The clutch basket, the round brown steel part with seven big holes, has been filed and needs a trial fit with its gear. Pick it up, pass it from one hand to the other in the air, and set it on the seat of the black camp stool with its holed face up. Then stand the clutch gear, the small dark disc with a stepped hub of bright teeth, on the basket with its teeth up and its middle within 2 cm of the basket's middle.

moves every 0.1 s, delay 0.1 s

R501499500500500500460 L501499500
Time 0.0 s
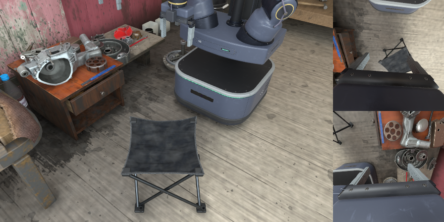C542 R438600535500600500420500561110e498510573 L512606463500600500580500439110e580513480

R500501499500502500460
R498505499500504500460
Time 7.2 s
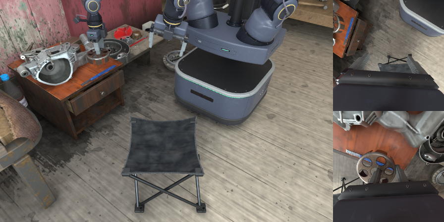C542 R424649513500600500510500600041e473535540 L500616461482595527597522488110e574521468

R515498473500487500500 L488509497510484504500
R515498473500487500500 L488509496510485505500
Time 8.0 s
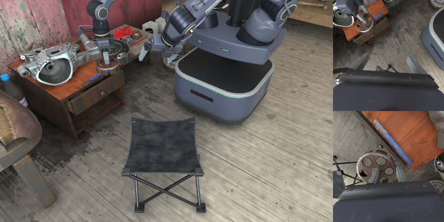C542 R436648491500600500470500595041e477536531 L489625458456581539587528540110e574530456

R515498474499487500500 L488509496510485504500
R515499474500487500500 L488509496510484504500
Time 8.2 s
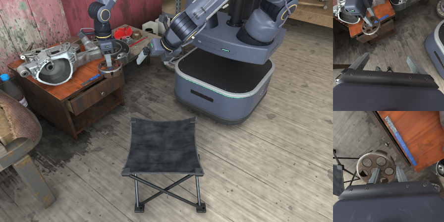C542 R439648486500600500461500592041e478536528 L487627457449577539581527551110e574533453

R515498473500486500500 L487509495510484504500
R514497474499486500500 L488509495510484504500
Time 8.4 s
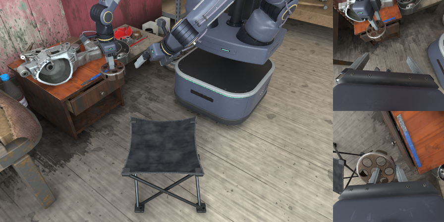C542 R442648480500600500452500588041e479538525 L484630456443572538574525563110e574536450

R515497474499486500500 L488509495510484504500
R515498474500487500500 L488509495510484504500
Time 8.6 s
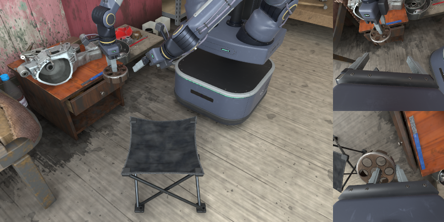C542 R445648475500600500443500582041e479539523 L481632455436568537565522573110e575539447

R515498474500487500500 L488509494510484504500
R514498475499487500500 L488509494510485504500
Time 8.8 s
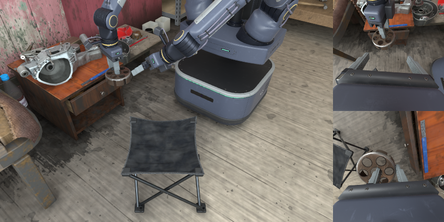C542 R448648469500600500436500576041e481540520 L479634454431564534556518581110e576543443

R514498475499487500500 L488509494510484504500
R513498477500488500500 L488509494510484505500
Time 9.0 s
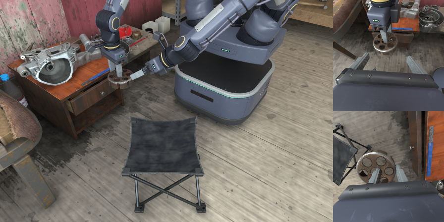C542 R451648464500600500428500570041e482541518 L476636453425559530546513588110e577549439

R510498483500491500500 L489509495509485505500
R507498489500494500500 L490508495509486504500
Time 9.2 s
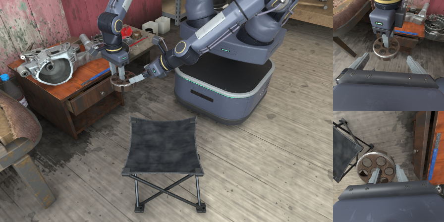C542 R453648459500600500423500563041e483543515 L473638451420555525535508593110e581557433

R503499495 L493505496507490502500
L496502497504494502500
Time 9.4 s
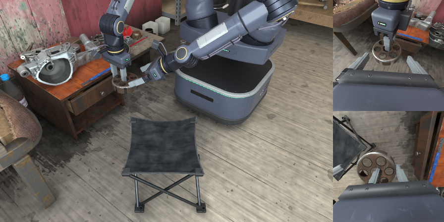C542 R454648457500600500421500561041e483544514 L471640451417551521525502597110e584565429

R500498500 L497500499
L499501499501498501500
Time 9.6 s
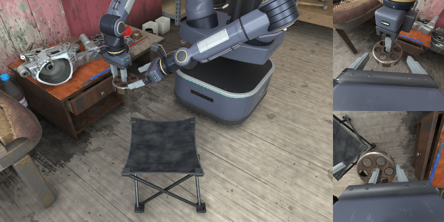C542 R454648457500600500421500561041e483544514 L470640450415550519522500598110e585569428

hold
L501500501
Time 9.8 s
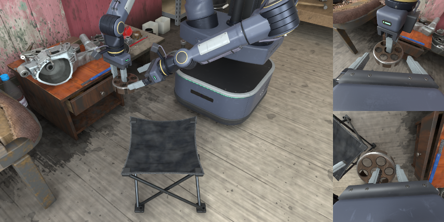C542 R454648457500600500421500561041e483544514 L470640450415550518521500598110e586571427

hold
hold
